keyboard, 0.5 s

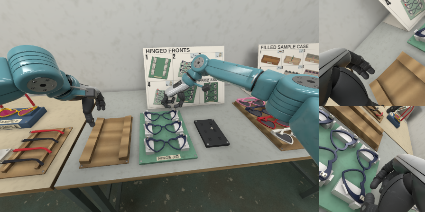R 61 352 457, 0 100 0, -100 0 1, 3, tips 17 34 106, 18 61 108, 6 44 70. L -218 281 328, 0 100 -1, 4 -1 -100, 71, tips 15 -4 124, 21 -90 126, 4 -90 126. Base. Camera 394, 0 60 80, 100 0 0

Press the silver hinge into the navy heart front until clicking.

R> a2 f4 s2 x1 index 0 0 -1 middle 0 0 2
